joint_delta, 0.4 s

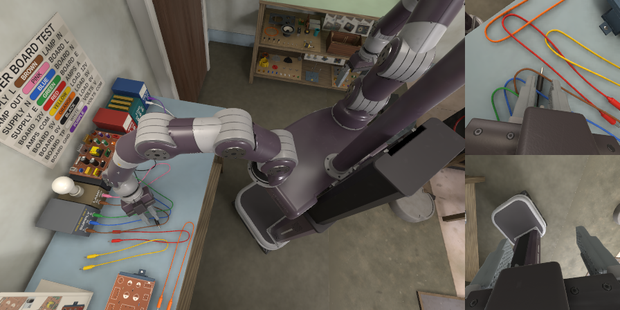R joints 52 -10 22 137 0 31 -31, 189 -353 226, 0 0 -100, -35 -94 0, 94. L joints 60 50 28 69 -33 54 142, 182 594 62, -50 2 -87, 4 100 -1, 22. Torso joints 756. Base. Camera -81 448 872, 35 -27 -90, -56 -83 4

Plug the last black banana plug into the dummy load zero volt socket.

R499500500500500500502500 L543508525507468460510507 B500500500
